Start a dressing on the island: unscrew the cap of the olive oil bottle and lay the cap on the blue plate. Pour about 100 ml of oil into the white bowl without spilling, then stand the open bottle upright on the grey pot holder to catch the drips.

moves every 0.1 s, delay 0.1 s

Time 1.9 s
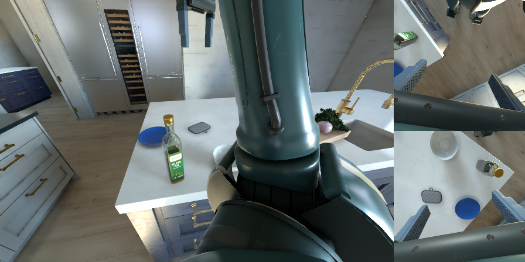C533 R500499365500600500443500418110e507470295 L450495265500600501443501418110e441470197

hold
L500503502500499499500
L501509505500497498500
L502519511502495495500
L503529518504492491500
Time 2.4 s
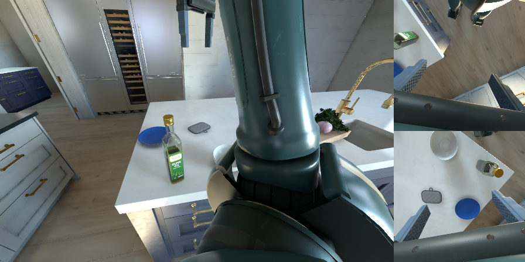C533 R500499365500600500443500418110e507470295 L450499268504600502446504416110e439470198

L504537523504489487500e483507503
L504542527505487485500e482508505
L505545529505487484500e479511508
L506546530504487483500e478514511
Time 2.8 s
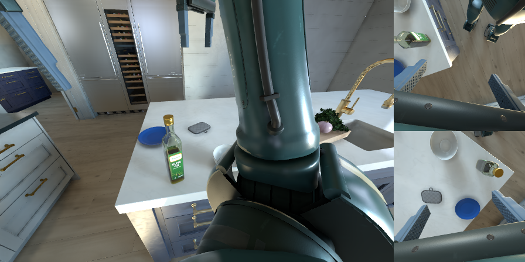C533 R500499365500600500443500418110e507470295 L452517280524596511465520408110e431474200

L505545529503487483500e478516514
L505545529503487483500e477519516
L505545529502487482500e476523519
L505544529501488482500e476526521
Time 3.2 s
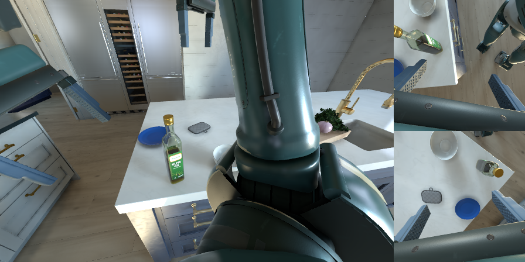C533 R500499365500600500443500418110e507470295 L454537292545586521490529405110e421482207

L505545529500489482500e476531524
L505544529500489482500e477535524
L505544529500489482500e477541524
L505543529499491481500e479547525
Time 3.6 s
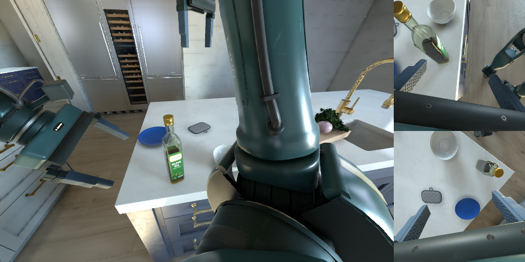C533 R500499365500600500443500418110e507470295 L456557305563571530514527405110e411498218

L505543529498491481500
L504543529498491481500
L504542528497492481500
L504542528497493480500
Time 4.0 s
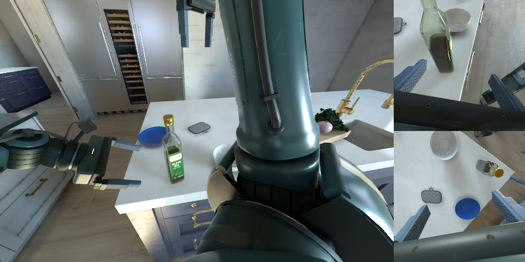C533 R500499365500600500443500418110e507470295 L458576318577552537533516407110e405523228

L504539526497494481500e505559521
L503535524497495483500
L502526518498496488500
L502518512498498492500
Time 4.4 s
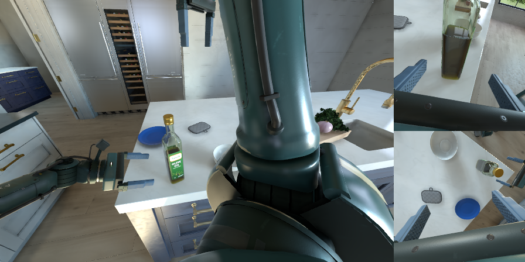C533 R500499365500600500443500418110e507470295 L459591328585533541542502409110e408545236

L501509507499499495500
hold
hold
hold
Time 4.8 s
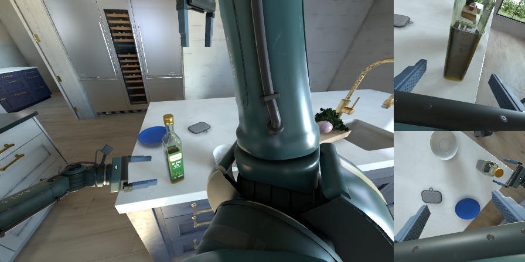C533 R500499365500600500443500418110e507471295 L459593330586529541543500410110e410550238

L500500500500500501487
L504502502
L510504505500500500500
L518506509
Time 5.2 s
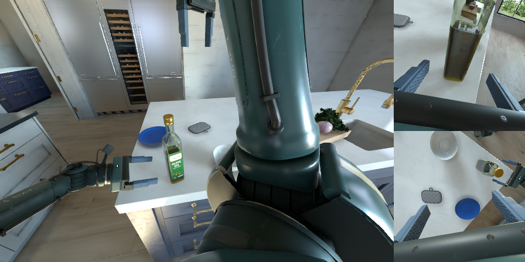C533 R500499365500600500443500418110e507471295 L461594331586530541543500410097e412550239

L525508512
L529510514
L530510515
L529510514
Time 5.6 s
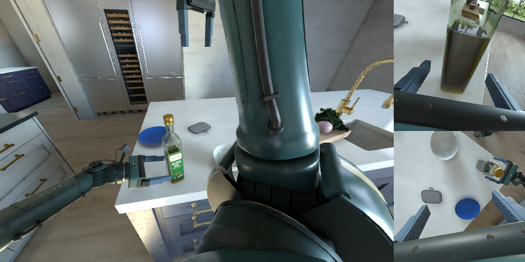C533 R500499365500600500443500418110e507471295 L473598337586530541543500410097e420555245

L527509513
L521507510
L513504507
L505502503
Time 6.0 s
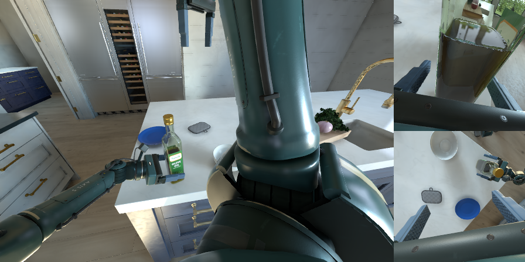C533 R500499365500600500443500418110e507471295 L482601341586530541543500410097e429558249

hold
hold
L500500500500500500460
L500500500500500500460
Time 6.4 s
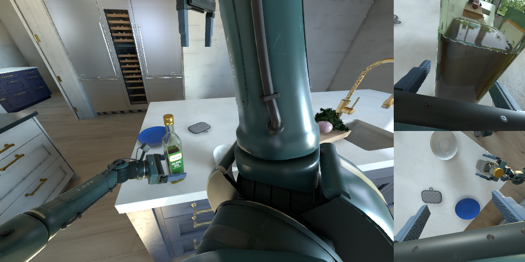C533 R500499365500600500443500418110e507471295 L482601342586530541543500410096e429558249

L500500500500500500460
L500500500500500500460
L500500500500500500460
L500500500500500500460
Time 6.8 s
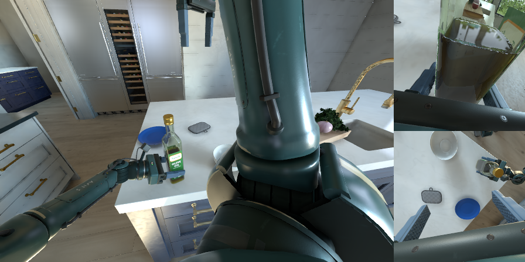C533 R500499365500600500443500418110e507471295 L482601342586530541543500410062e429558249

L500500500500500500460
L500500500500500500490
L500500500500500500490
L500500500500500500490
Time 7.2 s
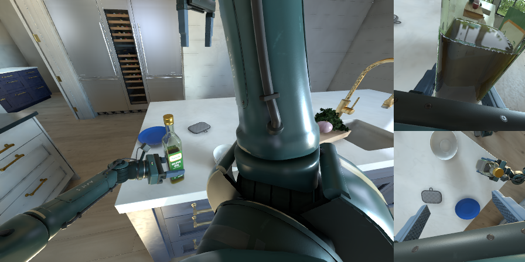C533 R500499365500600500443500418110e507471295 L482601342586530541543500410062e429558249

hold
hold
hold
hold
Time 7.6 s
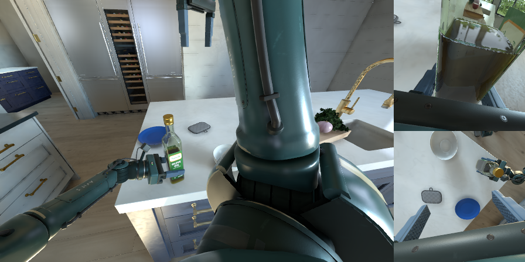C533 R500499365500600500443500418110e507471295 L482601342586530541543500410062e429558249

R497501500 L500496500
R494503499e491501498 L500491500
R489505498e485503497 L499483501500499500500
R484506497 L497477502500497500500
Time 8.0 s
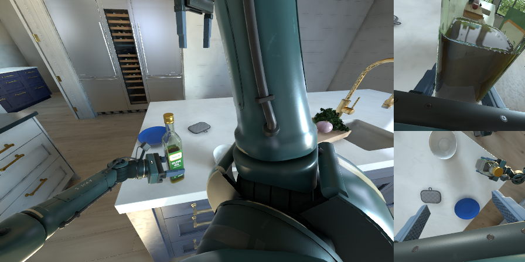C533 R498501365500600500443500418110e504471294 L482598342586531541544500410062e428556249

R479509496 L494476504501493499500
R474511495500501500500 L490480508501490499500
R470513495 L485486511500486500500
R467513495 L482491513500482500500
